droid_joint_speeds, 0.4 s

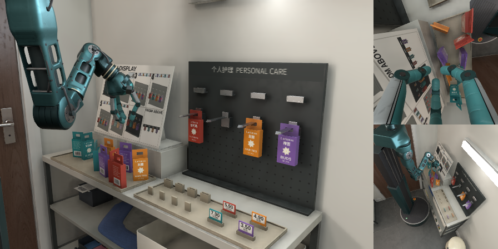R joints -67 5 128 -46 -103 -122, 300 280 214, 17 15 -97, -97 19 -14, 24, tips 0 -20 153, 17 10 152, -17 10 153. Torso joints 840. Base. Camera 265 -838 427, 22 95 -21, 97 -23 0

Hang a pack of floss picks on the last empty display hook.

[-0.59, -0.20, -0.23, 0.12, 0.05, 0.74, 0.84, 0.000, 0.000, 0.000, 0.000, 0.000, 0.000, 0.000, 0.000, 0.000, 0.000, 0.000, 0.000, 0.000]
